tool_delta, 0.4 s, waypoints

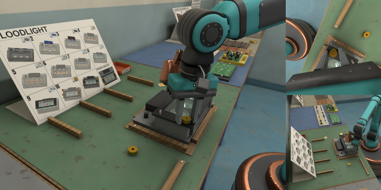R 126 296 437, 0 100 0, -98 0 -19, 32. Camera 388, 2 47 88, 100 -4 0

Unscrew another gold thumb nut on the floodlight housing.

R500500500500500620500
